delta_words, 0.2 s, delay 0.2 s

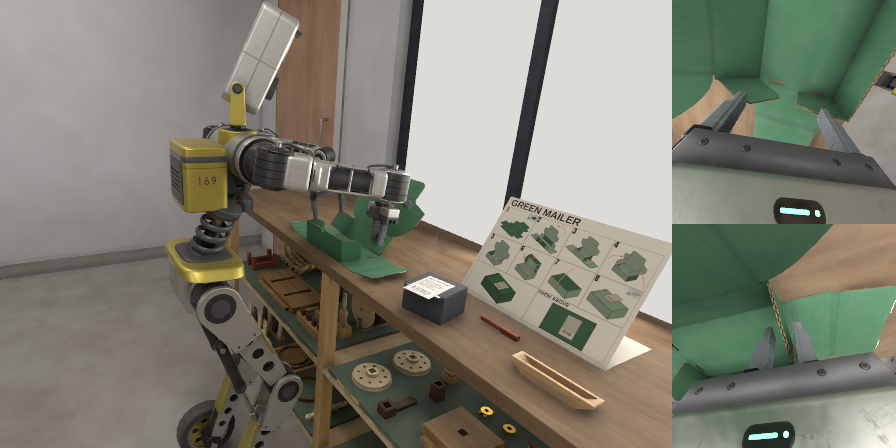R 164 469 1340, -11 99 -6, 51 0 -86, 26. L 1 434 1519, 13 99 7, -85 15 -51, 99. Base. Camera 1330, 2 30 95, 100 -6 0

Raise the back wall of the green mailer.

R right 1 up 1 tipnear 4 tipleft 6 L left 2 down 9 near 1 tipnear 1 tipleft 1 close 1 B500500500
